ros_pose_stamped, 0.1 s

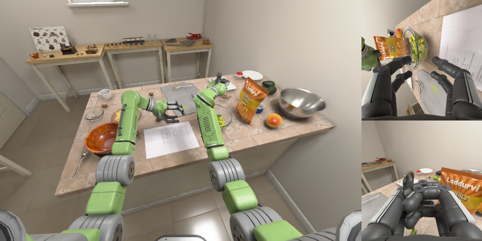R 807 -241 261, 82 -56 -12, -56 -83 1, 0, tips 20 24 116, 18 -12 81, -18 -17 85, -18 14 116. L 660 11 149, 18 -83 -53, -11 52 -85, 42, tips 19 29 147, 18 -29 147, -18 -29 147, -18 29 147. Base. Head 0 45. Camera 119 0 646, 71 0 -71, 0 -100 0
right_pose: {position: {x: 0.8068, y: -0.2405, z: 0.2608}, orientation: {x: 0.715, y: -0.218, z: 0.634, w: 0.199}}
right_gripper: {position: 0.0000}
right_thumb: {thumb_x: 0.0200, thumb_y: 0.0243, thumb_z: 0.1165}
right_index: {index_x: 0.0184, index_y: -0.0120, index_z: 0.0811}
right_middle: {middle_x: -0.0184, middle_y: -0.0167, middle_z: 0.0855}
right_ring: {ring_x: -0.0184, ring_y: 0.0145, ring_z: 0.1156}
left_pose: {position: {x: 0.6598, y: 0.0107, z: 0.1487}, orientation: {x: -0.092, y: 0.870, z: -0.481, w: 0.051}}
left_gripper: {position: 0.0419}
left_thumb: {thumb_x: 0.0186, thumb_y: 0.0287, thumb_z: 0.1466}
left_index: {index_x: 0.0184, index_y: -0.0292, index_z: 0.1466}
left_middle: {middle_x: -0.0184, middle_y: -0.0292, middle_z: 0.1469}
left_ring: {ring_x: -0.0184, ring_y: 0.0288, ring_z: 0.1467}
base: {forward: 0.0000, left: 0.0000, turn_left: 0.000}
head: {pan: 0.000, tilt: 0.780}

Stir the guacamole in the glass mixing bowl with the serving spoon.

right_pose: {position: {x: 0.8047, y: -0.2382, z: 0.2322}, orientation: {x: 0.718, y: -0.214, z: 0.632, w: 0.197}}
right_thumb: {thumb_x: 0.0197, thumb_y: 0.0323, thumb_z: 0.1062}
right_index: {index_x: 0.0184, index_y: -0.0187, index_z: 0.0791}
right_middle: {middle_x: -0.0184, middle_y: -0.0208, middle_z: 0.0878}
right_ring: {ring_x: -0.0184, ring_y: 0.0233, ring_z: 0.1028}
left_pose: {position: {x: 0.6583, y: 0.0105, z: 0.1496}, orientation: {x: -0.092, y: 0.870, z: -0.481, w: 0.051}}
left_gripper: {position: 0.0415}
left_thumb: {thumb_x: 0.0186, thumb_y: 0.0280, thumb_z: 0.1466}
left_index: {index_x: 0.0184, index_y: -0.0293, index_z: 0.1466}
left_middle: {middle_x: -0.0184, middle_y: -0.0293, middle_z: 0.1469}
left_ring: {ring_x: -0.0184, ring_y: 0.0283, ring_z: 0.1467}
base: {forward: 0.0000, left: -0.0001, turn_left: 0.000}
